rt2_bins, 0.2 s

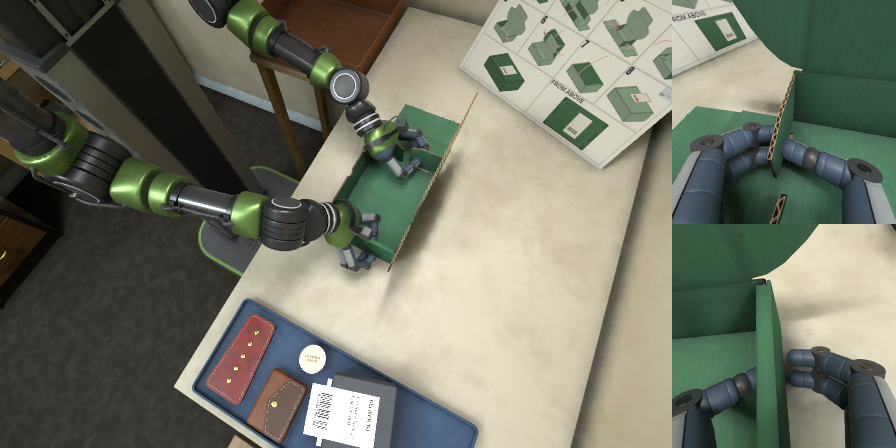R 547 -74 12, 60 -1 -80, -2 -100 0, 13, tips 0 -19 128, 12 11 131, -12 11 130. L 552 172 23, 82 21 -53, 18 -98 -11, 0, tips 0 4 125, 12 -8 132, -12 -9 130. Base. Camera 628 -262 706, -25 28 -93, 87 48 -9

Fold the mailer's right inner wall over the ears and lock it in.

0 128 128 125 128 128 128 224 128 128 128 128 128 128 128 129 128 128 128 128 128 128 128 254 128 128 128 128 128 128 128 128 128 128 128 128
